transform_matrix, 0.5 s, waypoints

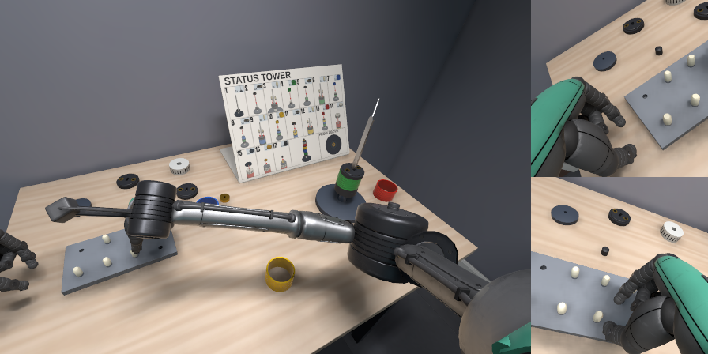R 522 79 826, 2 30 -95, 100 -8 0, 13, tips 15 27 124, 15 66 126, 7 44 74, -10 40 66, -22 40 59. L 506 258 826, -2 -29 -96, -100 8 0, 13, tips 15 -27 125, 16 -67 126, 6 -43 74, -10 -40 66, -22 -39 60. Base. Head -21 31. Camera 162 -32 1259, 70 -30 -65, -35 -94 6
right matrix: 0.073 0.997 0.021 0.522 0.952 -0.076 0.298 0.079 0.299 -0.002 -0.954 0.826; gripper: 0.013; thumb: 0.015 0.027 0.124; index: 0.015 0.066 0.126; middle: 0.007 0.044 0.074; ring: -0.010 0.040 0.066; little: -0.022 0.040 0.059
left matrix: -0.076 -0.997 -0.024 0.506 -0.954 0.080 -0.289 0.258 0.290 0.001 -0.957 0.826; gripper: 0.013; thumb: 0.015 -0.027 0.125; index: 0.016 -0.067 0.126; middle: 0.006 -0.043 0.074; ring: -0.010 -0.040 0.066; little: -0.022 -0.039 0.060
base: 0.000 0.000 0.000
head: -0.361 0.539

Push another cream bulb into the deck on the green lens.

right matrix: 0.065 0.998 0.020 0.522 0.952 -0.068 0.299 0.079 0.299 -0.001 -0.954 0.825; gripper: 0.012; thumb: 0.015 0.028 0.124; middle: 0.007 0.044 0.073; little: -0.021 0.040 0.059
left matrix: -0.075 -0.997 -0.019 0.514 -0.955 0.077 -0.288 0.250 0.289 -0.004 -0.957 0.827; index: 0.015 -0.067 0.126; middle: 0.006 -0.043 0.075
head: -0.359 0.538
